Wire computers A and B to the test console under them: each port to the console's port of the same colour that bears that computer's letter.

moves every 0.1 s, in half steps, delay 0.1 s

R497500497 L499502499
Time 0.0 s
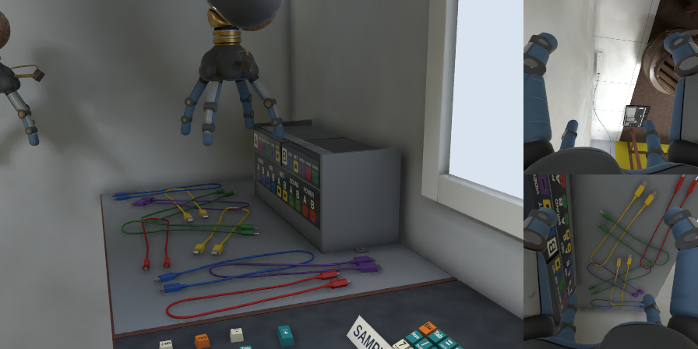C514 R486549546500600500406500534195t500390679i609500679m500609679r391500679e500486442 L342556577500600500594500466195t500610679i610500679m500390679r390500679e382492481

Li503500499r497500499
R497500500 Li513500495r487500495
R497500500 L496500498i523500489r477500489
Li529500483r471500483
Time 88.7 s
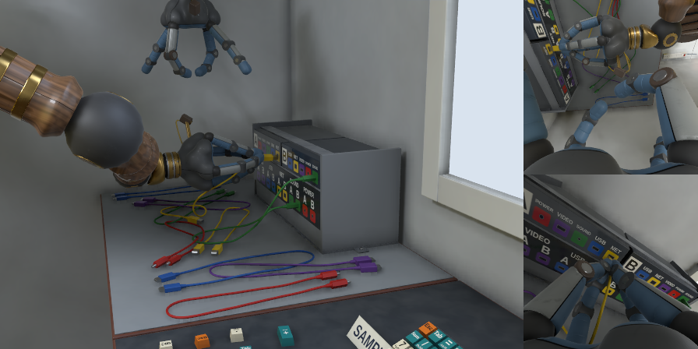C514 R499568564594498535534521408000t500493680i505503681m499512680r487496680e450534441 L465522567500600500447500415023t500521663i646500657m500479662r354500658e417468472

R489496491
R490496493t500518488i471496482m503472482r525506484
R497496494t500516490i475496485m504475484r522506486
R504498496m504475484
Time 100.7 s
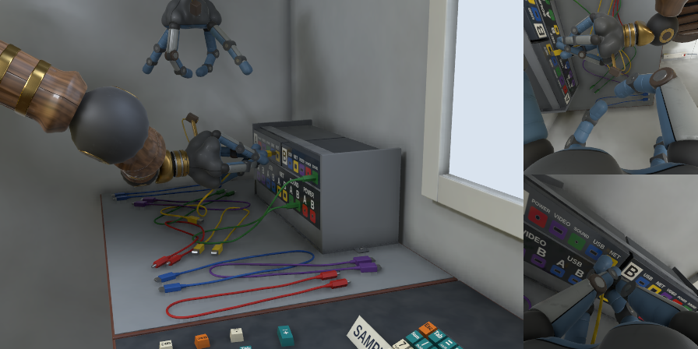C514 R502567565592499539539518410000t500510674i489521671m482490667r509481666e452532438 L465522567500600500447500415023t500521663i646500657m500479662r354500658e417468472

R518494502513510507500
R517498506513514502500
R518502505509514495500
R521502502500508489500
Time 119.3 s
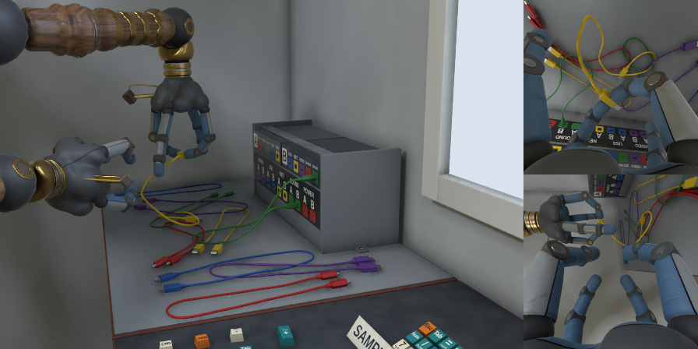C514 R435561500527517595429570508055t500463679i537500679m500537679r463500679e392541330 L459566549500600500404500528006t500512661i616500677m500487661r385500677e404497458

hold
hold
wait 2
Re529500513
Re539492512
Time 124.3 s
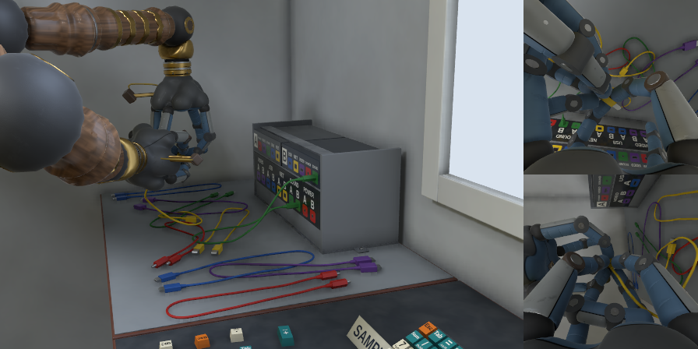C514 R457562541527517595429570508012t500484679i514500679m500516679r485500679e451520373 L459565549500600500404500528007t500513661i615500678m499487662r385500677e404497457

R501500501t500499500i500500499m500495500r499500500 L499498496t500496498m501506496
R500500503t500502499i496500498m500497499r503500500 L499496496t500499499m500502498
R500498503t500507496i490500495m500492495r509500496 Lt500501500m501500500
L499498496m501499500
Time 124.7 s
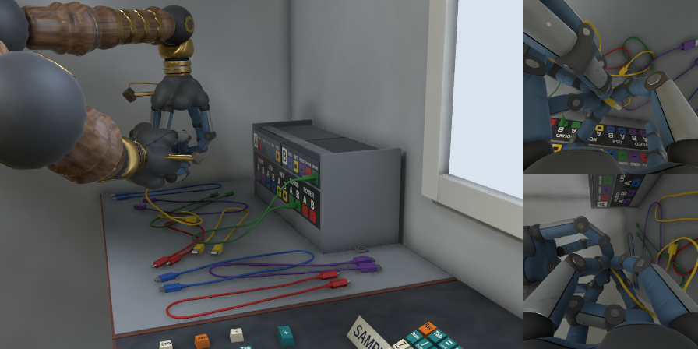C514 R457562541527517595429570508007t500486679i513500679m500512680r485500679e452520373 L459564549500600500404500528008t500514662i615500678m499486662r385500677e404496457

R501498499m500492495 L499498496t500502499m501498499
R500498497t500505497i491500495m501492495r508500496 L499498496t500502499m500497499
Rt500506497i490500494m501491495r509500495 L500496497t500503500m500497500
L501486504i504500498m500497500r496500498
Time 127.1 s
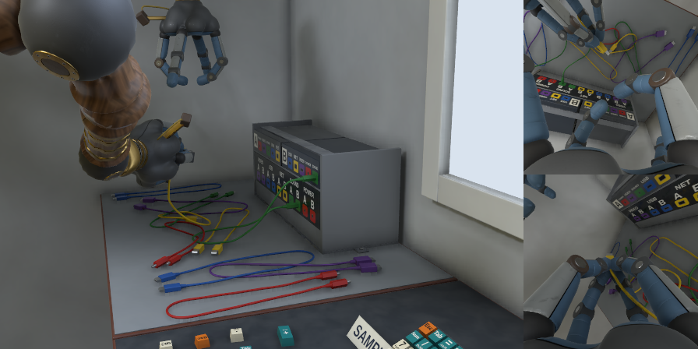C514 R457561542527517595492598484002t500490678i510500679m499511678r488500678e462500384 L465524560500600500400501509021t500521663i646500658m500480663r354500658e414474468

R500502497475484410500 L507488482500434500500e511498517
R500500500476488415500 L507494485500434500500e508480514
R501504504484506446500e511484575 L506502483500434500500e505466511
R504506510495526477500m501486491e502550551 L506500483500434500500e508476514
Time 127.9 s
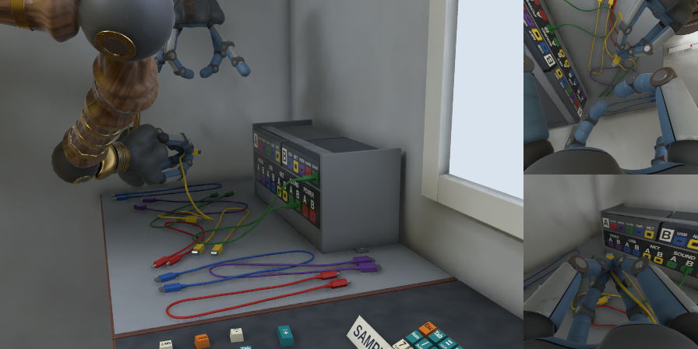C514 R461562546559512580548574453002t500490678i510500679m499511679r488500678e468496411 L469522555500600500438500421023t500521663i646500658m500479663r354500658e412467465

R512518527504564490500m501485491 L506500486500444500500e512506516
R518518527504562490500 L505500487500456500500e514500520
R535520528504554490500 L502502490500476500500
R555518531504542493500 L500500494
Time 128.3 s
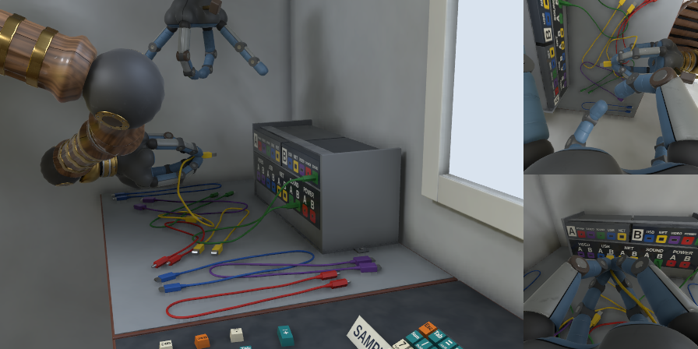C514 R466565552588504546530572437002t500490678i510500679m499511678r488501678e459519435 L470522553499600500473500404023t500521663i646500658m500479663r354500658e412469464

R567514527503524497500
R573514521
R570510518501502501500
R563508517
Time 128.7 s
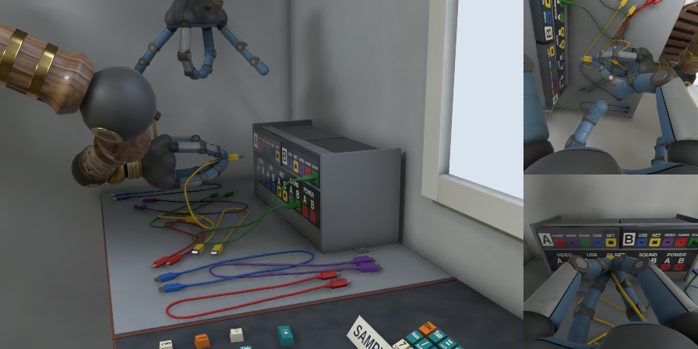C514 R481568558595501532522571433002t500490678i510500679m499511678r488501678e453525445 L470522553500600500474500404023t500521663i646500658m500479663r354500658e411469464

R549508514
R535506508
R518504502
R507502499t500507496i487500492m501487493r512499493
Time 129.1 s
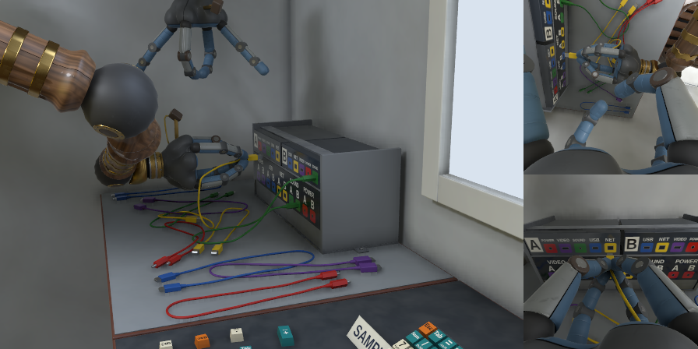C514 R491569561595501532521572434002t500490678i510500679m499511678r488501678e454524446 L470522553500600500474500404023t500521663i646500658m500479663r354500658e411469464

R502502496t500506497i489500494m501490494r510499495
hold
hold
Rm501489494
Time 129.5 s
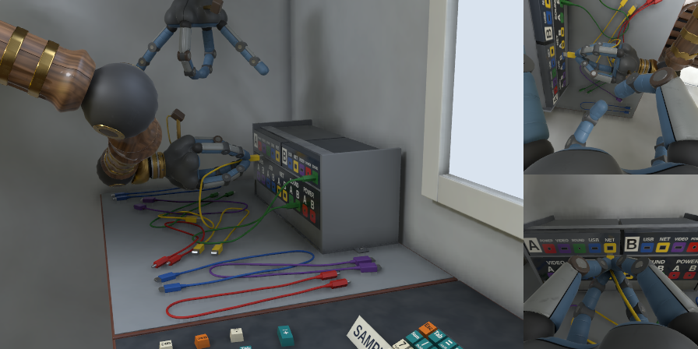C514 R491569561595502532521572434002t500490678i510501679m499511679r488500679e454524446 L470522552500600500474500404023t500521663i646500658m500479663r354500658e411469464

R506500500
R520500506496504501500
R529498511493504501500
R529498511494504500500t500507496i488499493r511500493
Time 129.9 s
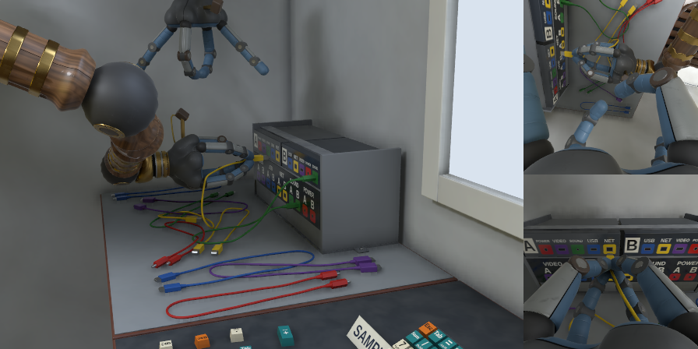C514 R494569562595503531520571432002t500490678i510501679m499511679r488500679e454524447 L470522552500600500474500404023t500521663i646500658m500479663r354500658e411469464

R523500506496504501500t500506496i488499494r510500494
R514500503
R508498500
R508498500
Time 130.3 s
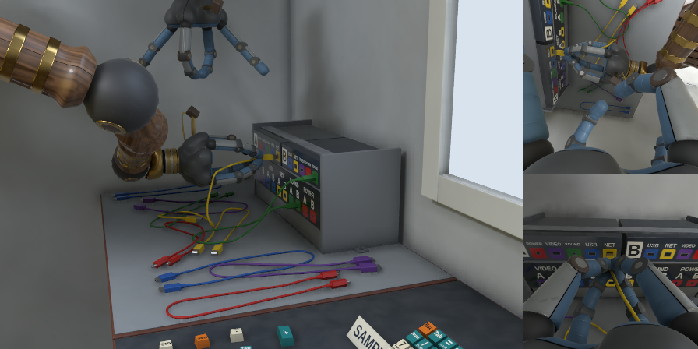C514 R499569564596504528518569430002t500490678i510500679m499511679r488500679e453523449 L470522553500600500474500404023t500521663i646500658m500479663r354500658e411469464

R508500500
R508500500
R510500502t500507496i487500492m501488493r512500493
Rt500508495i486500491m501486492r513500492
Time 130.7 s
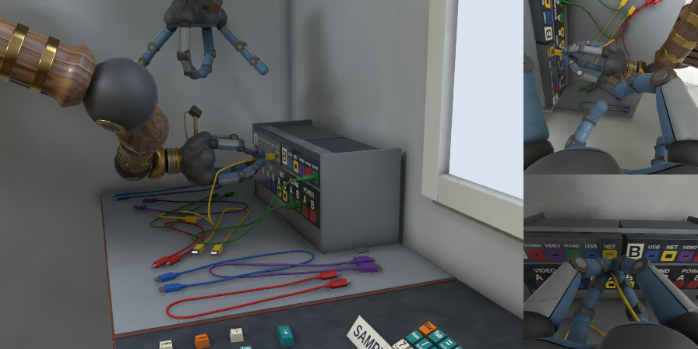C514 R500569564596504529518569430002t500490678i510500679m499511679r488500679e453522449 L470522552500600500474500404023t500521663i646500658m500479663r354500658e411469464

Rt500509495i484500490m501485491r515500491
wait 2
R509500497t500514491i477500485m501478485r522500486
R514500500t500518488i471500480m501472480r527499481
R518500502i471499479r528500480
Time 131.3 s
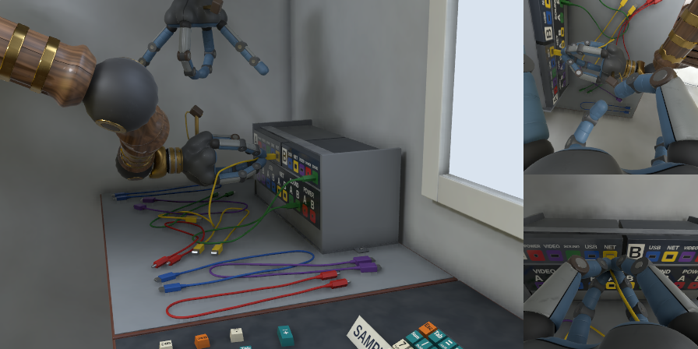C514 R501569564596504528518569430001t500490678i510501679m499511679r488500678e453522449 L470522552500600500474500404023t500521663i646500658m500479663r354500658e411469464

R521500502t500518488
R525500503
R525500503m501472480
R528500503
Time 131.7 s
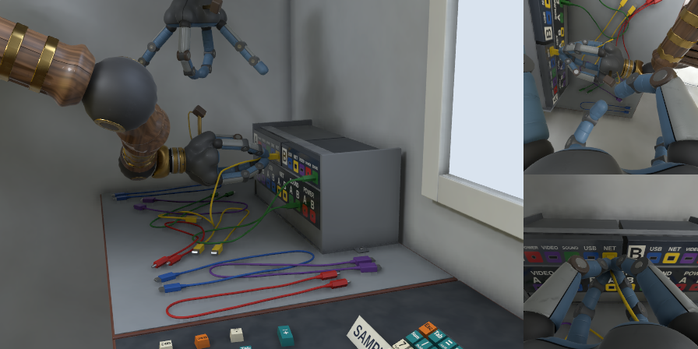C514 R502569565596504528518569430001t500490678i510500679m499511678r488501679e453522450 L470522552500600500474500404023t500521663i646500658m500479663r354500658e412469464

R532500505
R534500504
hold
hold
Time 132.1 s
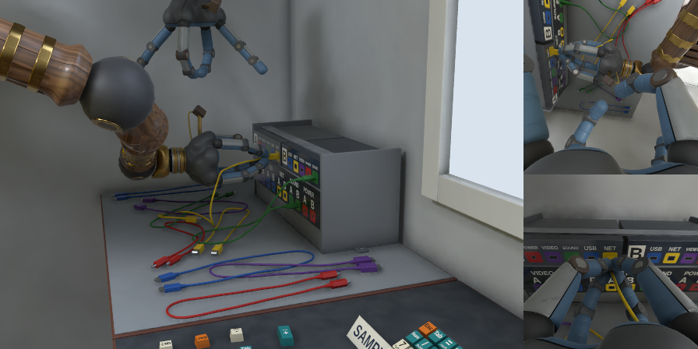C514 R502569565596504528518569430001t500490678i510500678m499511678r488501678e453522450 L469522552500600500474500404023t500521663i646500658m500479663r354500658e412469464

R525500501
R517500498
R509500495
R502500493i472500480r527500481
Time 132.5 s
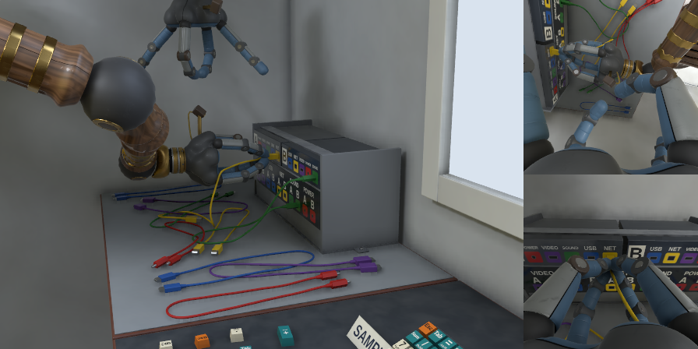C514 R502569565596504528518569430001t500490678i510500678m499511678r488500678e453522450 L470522553500600500474500404023t500521663i646500658m500479663r354500658e412469465

R499500493t500508493i484500487m501484487r516500487
Rt500488499i508500497m501508497r493500497
R497500494t500477501i525500500m501524500r477500500
Rt500472502i529500502m501528502r474500502
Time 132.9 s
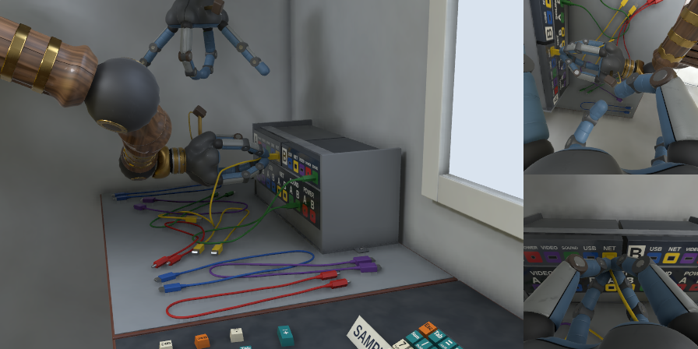C514 R503569565596504528518569430003t500488676i511500676m499511676r487500677e454522449 L470522553500600500474500404023t500521663i646500658m500479663r354500658e412469464

R494498494t500482502i522500503m500521503r480500503
R494500494503500500500t500493501i509500502m500509502
R492502494518500505500i502500501m500503501r498500501
R486502494535500511500t500501500
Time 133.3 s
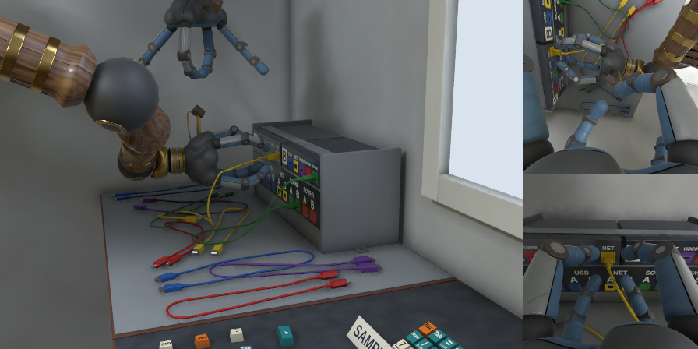C514 R502569564596504529518569430055t500462679i537500679m500537678r463500679e454523449 L470522552500600500474500404023t500521663i646500658m500479663r354500658e411469464

R480500491555502517500e479538504
R478500488573504521500e472550499
R475502488580504523500m500499500
R473502490580502523500
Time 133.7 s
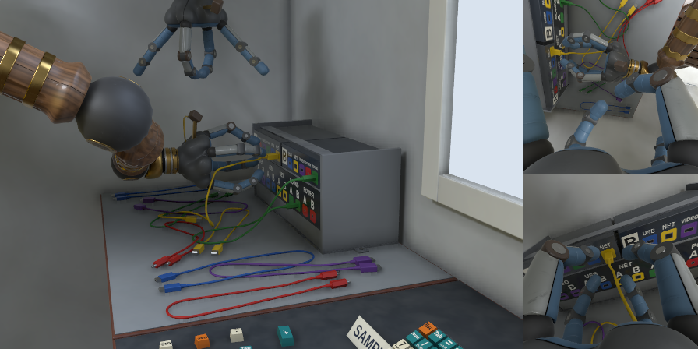C514 R498569563596505529507593463056t500463679i537500679m500538679r462500679e451530444 L470522552500600500474500404023t500521663i646500658m500479663r354500658e411469464

R469500488573502521500
R461496485565502518500
R442492478548502512500
R427486473532502508500
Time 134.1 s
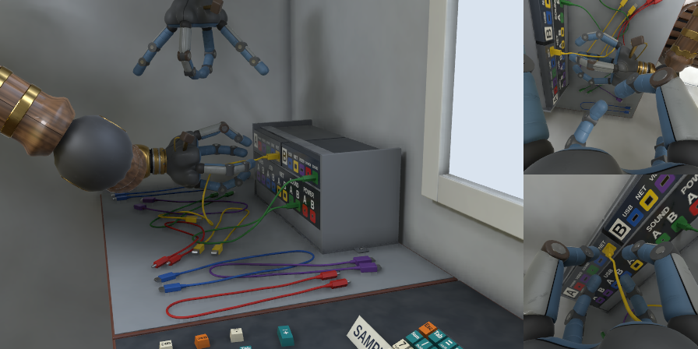C514 R491569561596505529490598518055t500463679i537500679m500537679r462500679e444543438 L470522553500600500474500404023t500521663i646500658m500479663r354500658e411469464

R419484470525502506500e474526508
R420484466521502505500e479522507 L499502499
R438488446504498499500e493510484 L496514501
R462490423485494490500e516492457 L489530505
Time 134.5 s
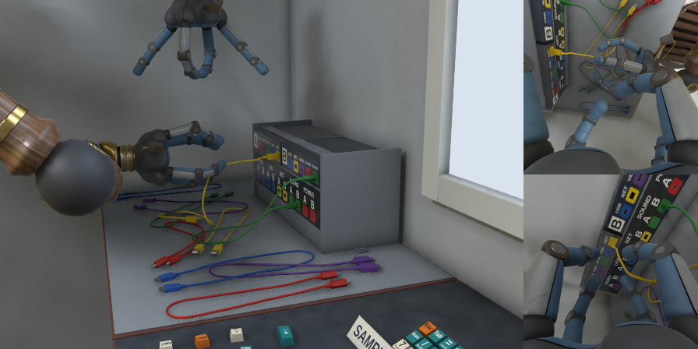C514 R474565555596505529484591538055t500463679i537500679m500537679r462500679e439550433 L470522553500600500474500404023t500521663i646500658m500479663r354500658e412469464

R487488396466490482500e540466429 L483552511
R501492380451488478500e554440412 L477574516
R508494370444488476500e559420408 L471592522
R507494369443486475500 L464604526
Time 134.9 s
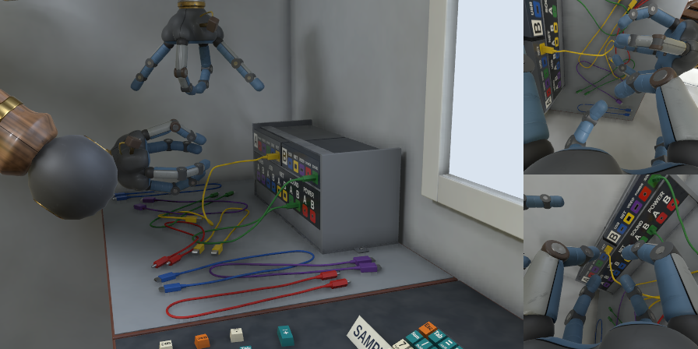C514 R469563535593502536491598517055t500463679i537500679m500537679r462500679e447544414 L467533556500600500474500404023t500521663i646500658m500479663r354500658e412474464

R507494371443486475500 L464610529
R508494370443488475500 L467612526499498499500e515560530
R510494369443488475500 L476614518e513556531
R513492372447488476500 L486610508e508558526
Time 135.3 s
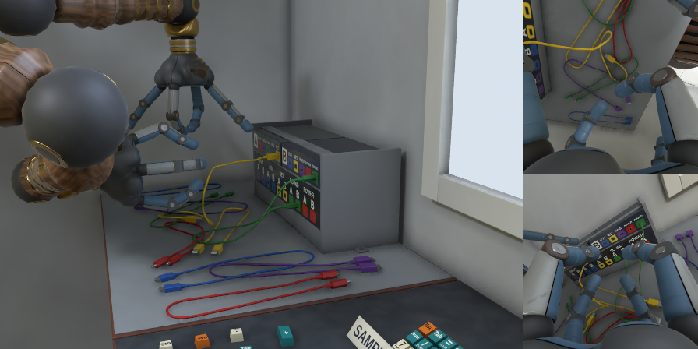C514 R470561508589502546510597476055t500463679i537500679m500537679r462500679e457521391 L460557562500600499474499403023t500521663i646500658m500479663r354500658e412488466

R517494390458492482500 L494590500e507550524
R522494407468494487500 L497566497e505538520
R523494414473496487500e490440440 L499554499501500499500e507530521
R529494414479496490500e463466400 L499546499
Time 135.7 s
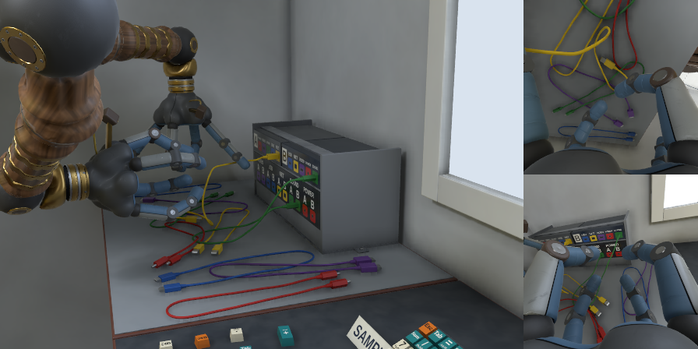C514 R472559485586506551525582449055t500463679i537500679m500537679r462500679e460496375 L458576563500600499474499403023t500521663i646500658m500479663r354500657e412498468

R536492410482496493500e443472383 L500532497
R543490403486496494500e439458390 L499522496
R555490398490498496500e444442410 L499512496
R562490399494498497500e439446419
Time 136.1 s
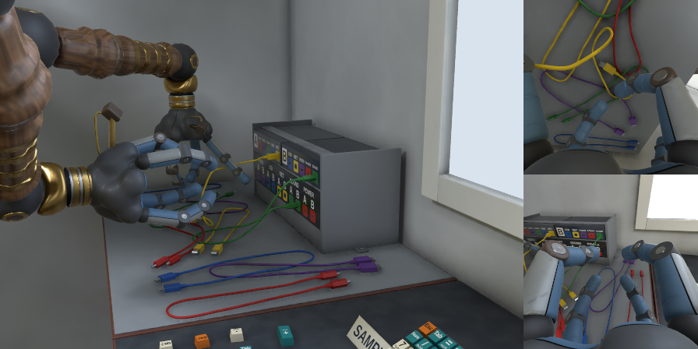C514 R480557466584508553531573439055t500463679i537500679m500537679r462500679e448487350 L458584563500600499474499403023t500521663i646500658m500479663r354500657e411502469

R561488411e423474413
R550490425500500500500e418502420
R534494443e436514445
R521496464e462516472
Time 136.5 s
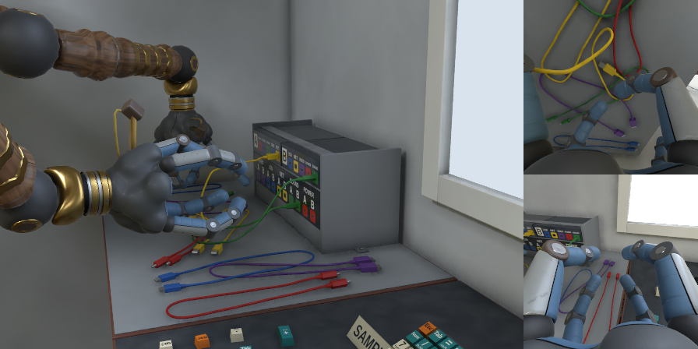C514 R492555447584509553533571437055t500463679i537500679m500537679r462500679e429480329 L458585563500600499474499403023t500521663i646500658m500479663r354500657e411502469

R510500485e489510491
hold
L499502499
hold
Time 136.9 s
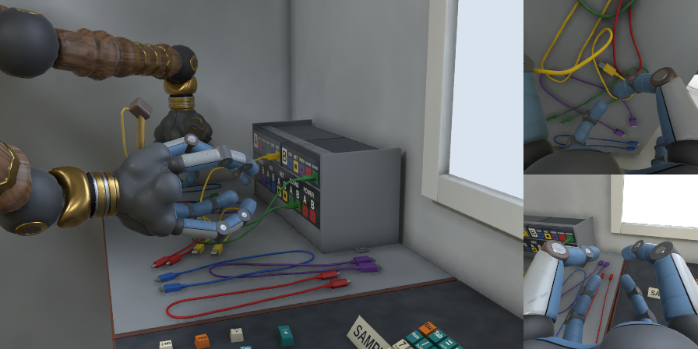C514 R495554443584509553533571437055t500463679i537500679m500537679r462500679e422482324 L458585563500600499474499403023t500521663i646500658m500479663r354500657e411502469

L499506496
L504520493500494500500
L509538492500488500500
L512558489501484501500
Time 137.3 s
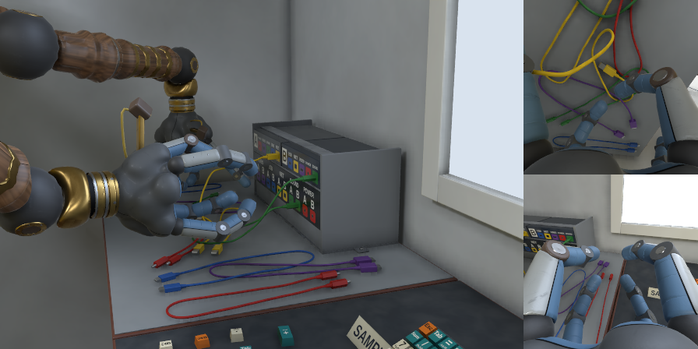C514 R495554443584509553533571437055t500463679i537500679m500537679r462500679e422482324 L458587563500600499476499403023t500521663i646500658m500479663r354500657e411503469

L514566486501482499500
L513558488501484499500e507520521
L507544490500488500500
L503530494500492500500
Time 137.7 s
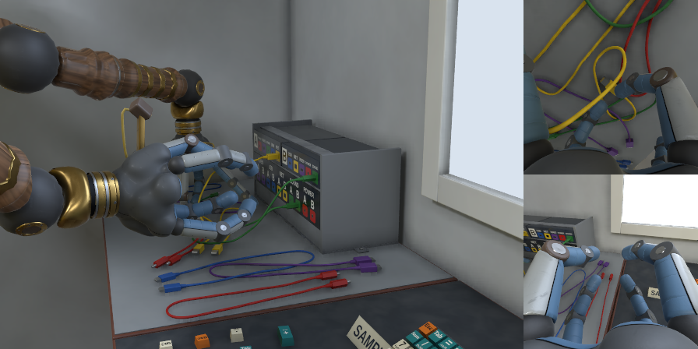C514 R495554443584509553533571437055t500463679i537500679m500537679r462500679e422482324 L461599561500600500488500401023t500521663i646500658m500479663r354500657e410508470

L500524497
L500520497
L499516499t500496500m500505500
L497512497t500495500
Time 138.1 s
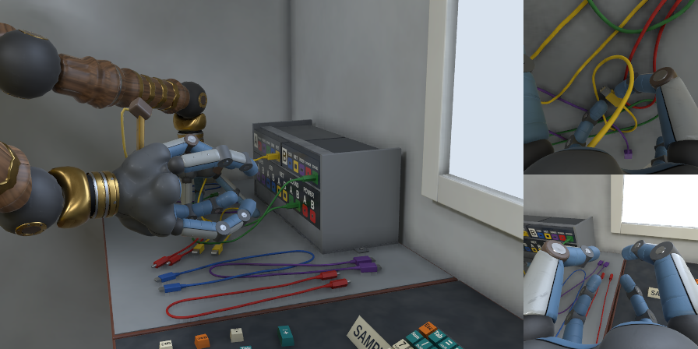C514 R495554443584509553533571437055t500463679i537500679m500537679r462500679e422482324 L462605560499600500492500400023t500521663i646500658m500479663r354500657e410511471

L499508496m500505500
L499510496t500497498m500506497r501500501
L499512496t500499500m500501499r499500500
Lt500496497i499500501m500508495r501500501
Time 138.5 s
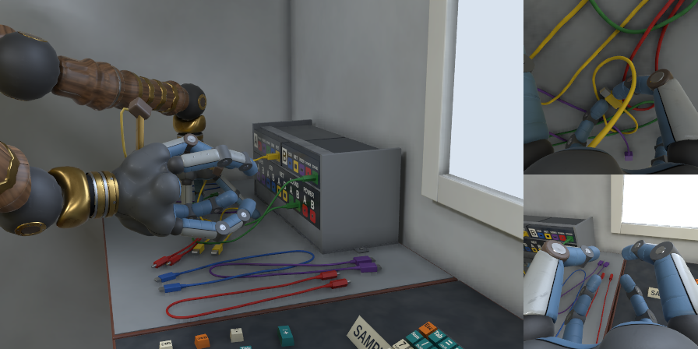C514 R495554443584509553533571437055t500463679i537500679m500537679r462500679e422482324 L462606561500600500492500400018t500518663i646500658m500481663r355500658e410512471

Lt500490493i496500504m500516489r506500505
Lt500485489i492500507m500524482r507500506
L497502497i491500507r508500506
L497492497i492500507r508500506
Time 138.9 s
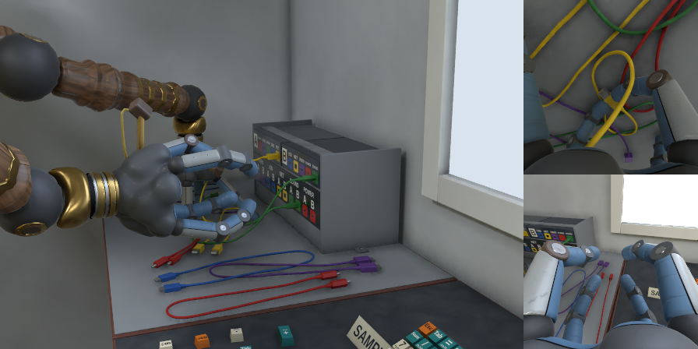C514 R495554443584509553533571437055t500463679i537500679m500537679r462500679e422482324 L462607560500600500492500400010t500514660i642500661m500485660r359500661e409512471

L497482497i492500506r508500506
L500474497t500487491i492500506m500521484r508500505
L500468497i492500505r508500505
L499458499i495500503r508500505e514474506
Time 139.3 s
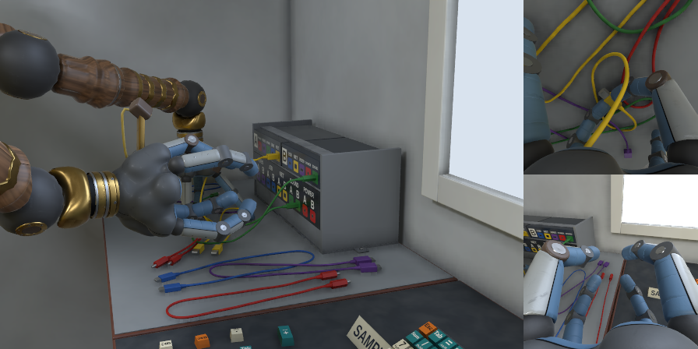C514 R495554443584509553533571437055t500463679i537500679m500537679r462500679e422482324 L462603560500600500492500400009t500514660i633500669m500485660r368500668e410510471

L500444497t500487490i497500502m500522483r508500505
L500428497500500500500i496500502r509500505
L500416497
L497412497e517454506
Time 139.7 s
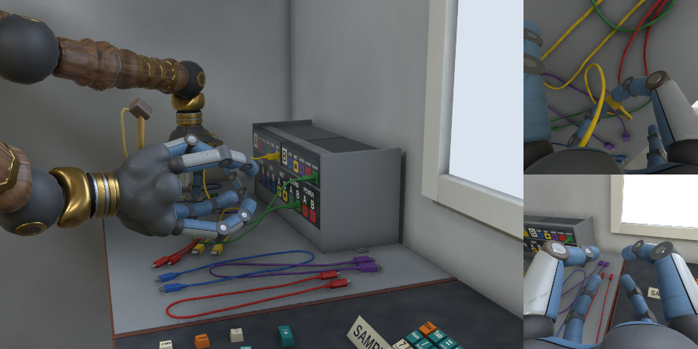C514 R495554443584509553533571437055t500463679i537500679m500537679r462500679e422482324 L462591561500600500492500400009t500514661i626500672m500485661r378500674e411504469

R494502500500498500500e510506507 L497410497t500486489i497500501m500522482r504500501e517448506
R483504511500494500500e497522500 L499410496500498500500i496500502e515450507
R467506526499490501500e480544491 L496414490500488497500e513456507
R450508540499484501500e478552491 L493428481502468496500i496500501e503458494
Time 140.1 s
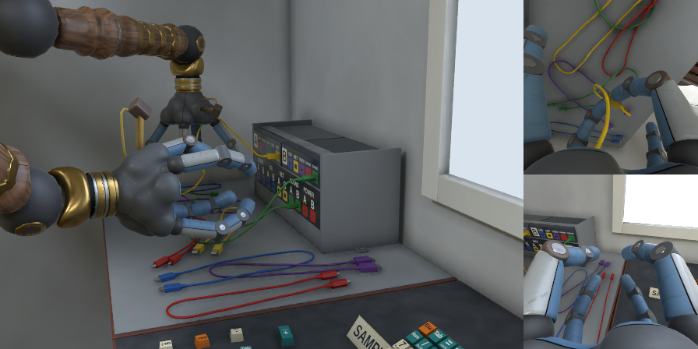C514 R494554444583509555534570438055t500463679i537500679m500537679r462500679e420484323 L462572560499600500493500400009t500514661i620500675m500485661r384500677e412493467

R434508555499478501500e500534506 L491448470503448497500e500464489
R422512569499472501500e519524515 L492474466501438499500
R415514579497468503500e514538517 L495490466500434500500i499500501
R413514580497466503500e521534522 L494496465500434500500
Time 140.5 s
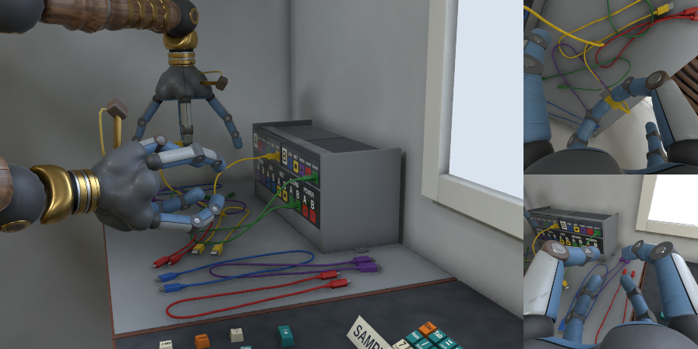C514 R480556457574511567542570442055t500463679i537500679m500537679r462500679e416493321 L460560555500600500527500404009t500514661i616500676m500485661r385500677e409485462

R412512582497466503500 L492494463500434500500
R411514580497466503500 L491492464500434500500
R409514581497466503500 L491494464500434500500
R412512582497468503500 L492496466500434500500e496488496
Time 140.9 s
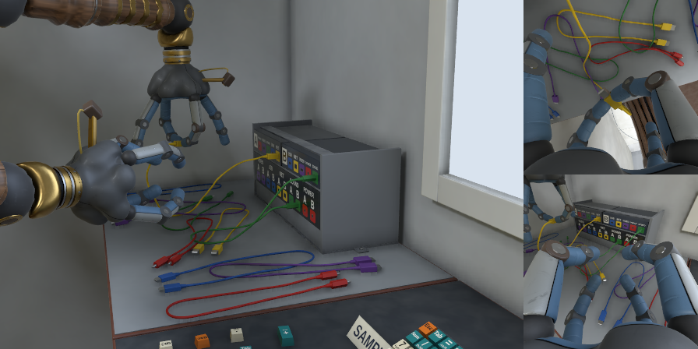C514 R460558476555514582554569452055t500463679i537500679m500537679r462500679e421498325 L459558548500600500571500429009t500514661i616500677m500485661r385500677e405484456

R416512577497468503500 L493504476499440501500e504492504
R425512566497472503500 L500524500499454501500e518502519
R438512554499476501500 L505540520500470500500
R457506539499482501500 L508536526500486500500
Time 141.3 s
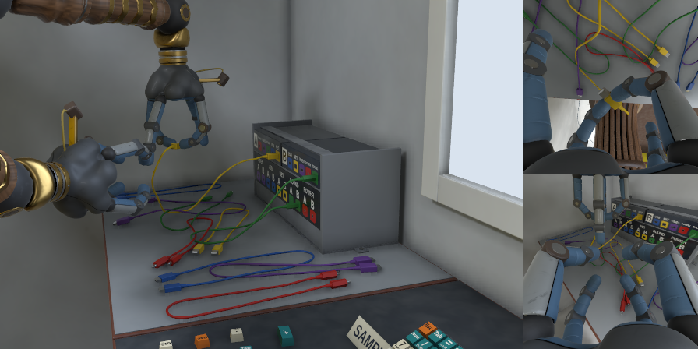C514 R441561494536516592562569464055t500463679i537500679m500537679r462500679e432502336 L458560544500600500594500466009t500514661i616500677m500485661r385500677e403483454

R473504523499488501500 L504526521
R487502507 L500512508
L499502499
L499498496501500499500
